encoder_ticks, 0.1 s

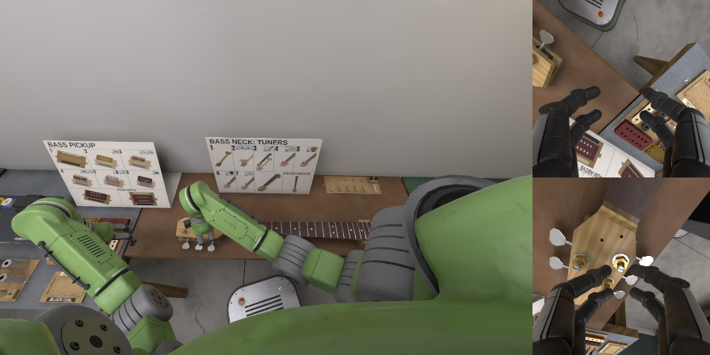R joints -44 -6 46 67 147 123 -6, 371 147 80, -4 20 -98, -98 -18 0, 23, tips 18 -20 146, 18 19 146, -18 19 147, -18 -19 146. L joints 35 -23 67 69 119 149 17, 386 412 134, 0 0 -100, -39 92 0, 55, tips 19 36 147, 18 -36 147, -18 -36 147, -18 35 147. Torso joints 845. Base. Head -16 57. Camera 100 -18 798, 52 -15 -84, -28 -96 0
1543,1975,2569,2806,3723,3451,1975,23,18,-20,146,18,19,146,-18,19,147,-18,-19,146,2448,1786,2810,2834,3404,3744,2240,55,19,36,147,18,-36,147,-18,-36,147,-18,35,147,845,0,0,2048,1866,2697

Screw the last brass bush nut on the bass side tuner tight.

1553,1997,2612,2715,3710,3512,1596,24,18,-20,146,18,20,147,-18,19,146,-18,-19,146,2448,1786,2810,2834,3403,3745,2240,55,19,36,147,18,-35,146,-18,-36,147,-18,35,147,845,0,0,2048,1866,2697
